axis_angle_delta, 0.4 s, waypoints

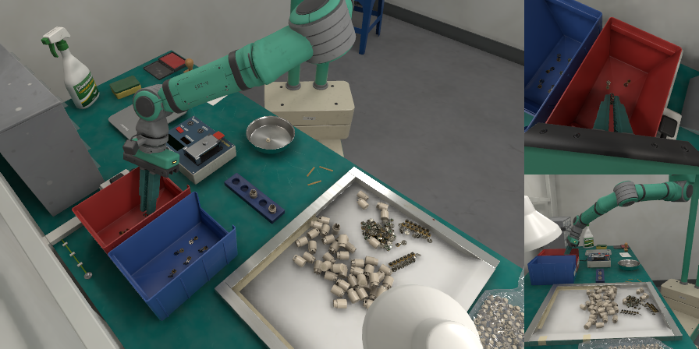R 598 -511 62, 39 -21 -90, -46 -89 1, 9. Camera 1133 -206 812, -65 -2 -76, 0 100 -2

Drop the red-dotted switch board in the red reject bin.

position: 0.0 0.0 0.0; gripper: 2.4
